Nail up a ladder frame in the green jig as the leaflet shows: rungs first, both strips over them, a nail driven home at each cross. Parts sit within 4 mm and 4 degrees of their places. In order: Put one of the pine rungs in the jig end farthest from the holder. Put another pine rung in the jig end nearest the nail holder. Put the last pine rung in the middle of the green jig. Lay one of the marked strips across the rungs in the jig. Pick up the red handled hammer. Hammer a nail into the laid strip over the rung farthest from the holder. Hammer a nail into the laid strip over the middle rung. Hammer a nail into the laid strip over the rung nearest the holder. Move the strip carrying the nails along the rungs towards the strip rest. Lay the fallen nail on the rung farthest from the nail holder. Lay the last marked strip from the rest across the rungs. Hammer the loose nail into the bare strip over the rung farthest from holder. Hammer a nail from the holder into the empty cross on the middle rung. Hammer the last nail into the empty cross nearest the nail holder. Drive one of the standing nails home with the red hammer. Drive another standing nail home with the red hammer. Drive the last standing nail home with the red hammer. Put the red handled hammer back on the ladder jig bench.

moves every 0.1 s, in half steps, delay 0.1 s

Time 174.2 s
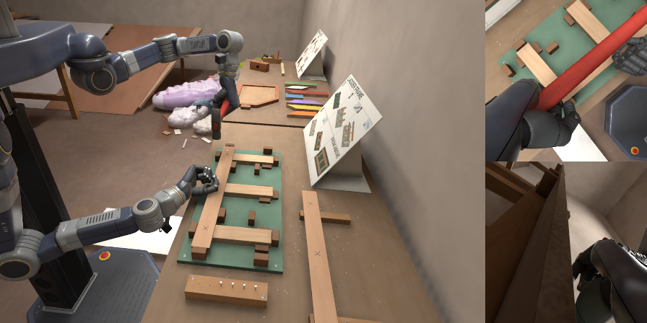C533 R487632422597505526475485596000t517540607i519550608m507544567r490541560l479540555e373642358 L478600469435576494426439528000t535435602i521458564m505460564r490464560l478466557e431558526

Re504506490
R496498499 L499496499
Lm500498498
Li501499496
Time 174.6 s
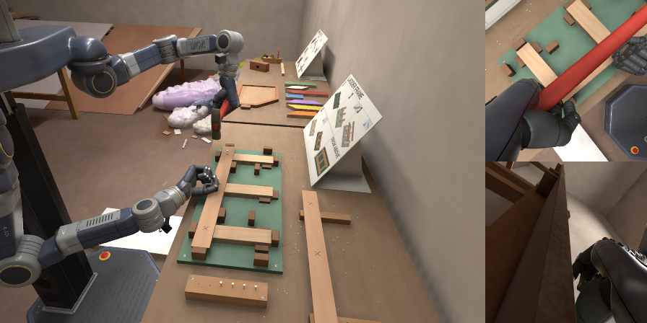C533 R486632422597505526475484596000t517540607i519550608m507544567r490541560l479540555e374645355 L478600469435576494426439528000t535435602i521458564m505460564r491463560l478466557e431559526

Lr499493493
R497500497501500501500
R497500497504500501500
R497500497504500501500 Li500499496m500498497
R497500497504502501500
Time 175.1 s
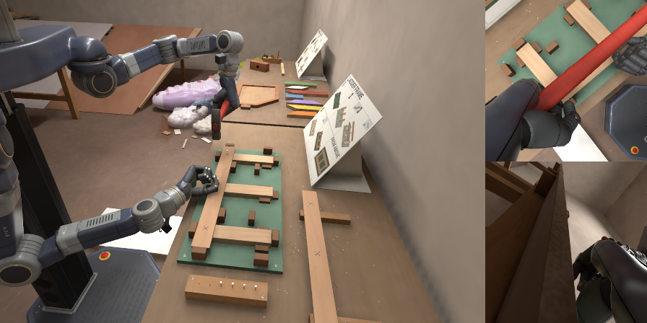C533 R486632422596505526475483595000t517540607i519550608m507544567r490541560l479540555e374645356 L478600469435576494426439528000t535435602i521458564m505460564r490463560l478466557e431559526

R500500497504502501500
Li500499496
hold
hold
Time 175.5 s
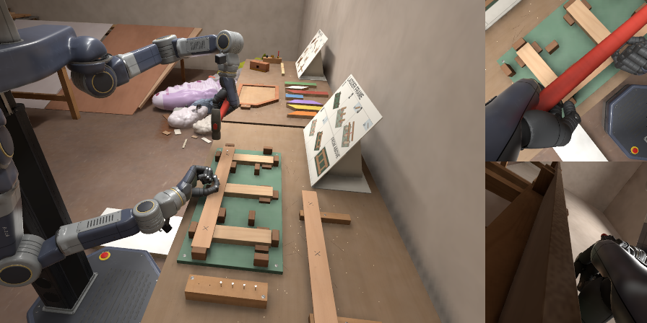C533 R487632422597506525476480595000t517540607i519550608m507544567r490541560l479540555e374644356 L478600469435576494426439528000t535435602i521458564m505460564r490463560l478466557e431559526

R496500499l500501499 Li499499496
Rt501504498m500501499r500501499 Ll499493491
Rr500501498l500501499
Rl500500499 L499502499493500499500
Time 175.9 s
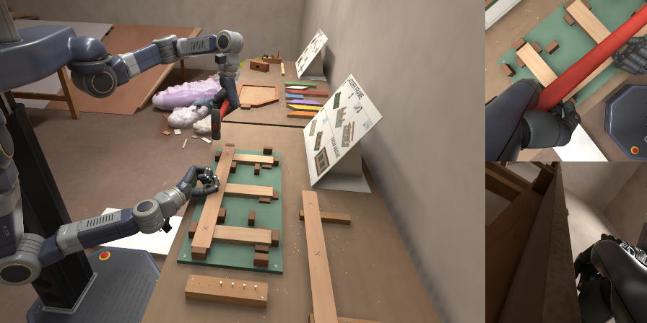C533 R487632422597506525477480595000t517540607i519550608m507544567r490542560l479541554e374645357 L478600469435576494426439528000t535435602i520458564m505460564r490463560l478466557e431559526

L500518500484500499500
L501530501479500499500
Rr500500501l500500501 L501530501479500499500i500498496
L503522500483500498500
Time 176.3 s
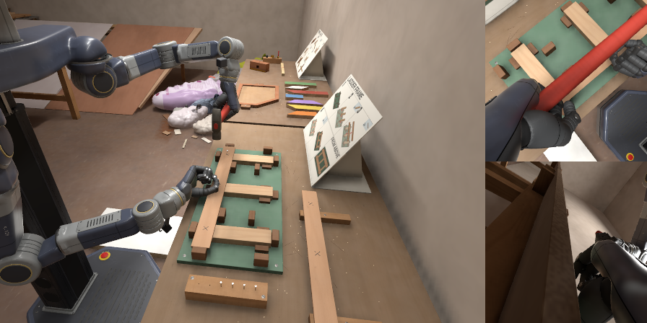C533 R487633422597506525476480595000t517540607i519550608m507544566r490542558l478541553e374645357 L478605469435575488426441533000t535435602i520458564m505460564r490463560l478466557e429564527

L501510499490500499500i501499496
Rm500500501l501500500
L497496497l500493490
hold
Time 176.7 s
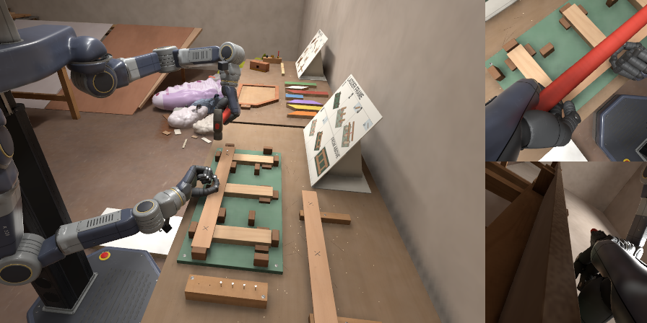C533 R487633422597506525476480595000t517540607i519550608m507544567r490542559l479541554e374645357 L479607469435574484426443536000t535435602i521458564m505460564r490463560l478466557e428569528

L497510497501500499500
L500614492537498496500e522508488
L498728484575498494500e560526455
Re503500497 L497606492534500496500i500498496e526514481
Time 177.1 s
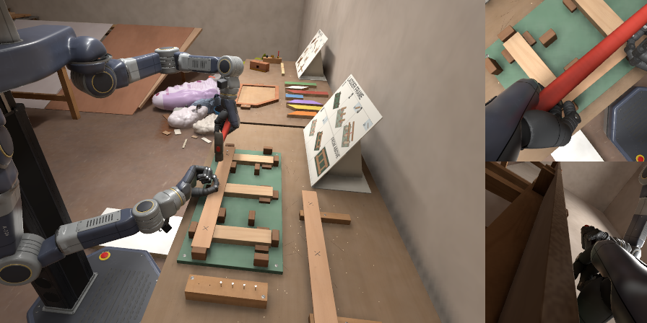C533 R487632422597506525477480595000t517540607i519550608m507544567r490542559l479541554e374645357 L479625469436577499425438522000t535435602i521458564m505460564r490463560l478466557e430569527

L497366506453502500500m500498498e457486534
L497506497501500501500
Rt503504498 L497504497501500501500
hold
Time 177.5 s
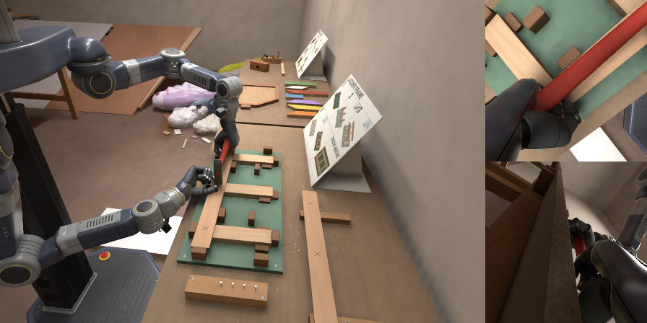C533 R486633422597506525476481595000t516540606i519550608m507544567r490542559l479541554e374645356 L479634467436577507425436517000t534436602i521459563m506460564r490464560l478466558e436572523

L497504497t500498500i500497498
hold
L497502497t500497500
L497490497
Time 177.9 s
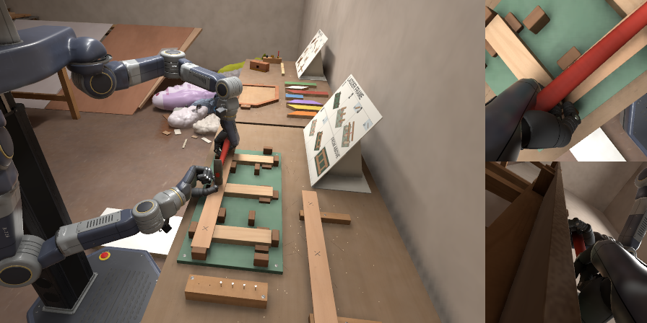C533 R487633422597506525476480595000t516540606i519550608m507544567r490542559l479541554e374645356 L479634467437577506424437517000t534436602i521458563m506460564r490464560l478466558e435572523

L497476497t501497499i500497498
L497466497t500499499l499494489
L499464499
L497460500t500500499
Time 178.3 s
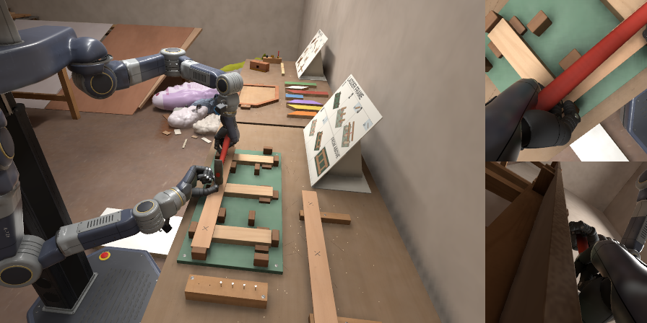C533 R487633422597506525477480595000t516540606i519550608m507544567r490542559l479541554e374645356 L479629467436577508425436516000t535435602i520458564m505459564r490464560l478466557e436570522

L499454499494500500500e493476504
Rm500500499 L497438500487500502500
L496422504482502505500
L494414506479502505500l500493490
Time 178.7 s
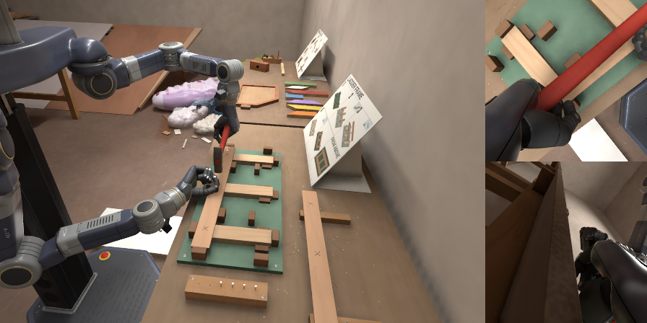C533 R487633422597506525477480595000t516540606i519550608m507544567r490542559l479541554e374645355 L479618467435576506426435518000t535435602i520457564m505459564r490464560l478466557e435565523

L494416506479500505500
L497434503482500505500m500499497e496484502
L499454501487500505500
L497476500i501499497
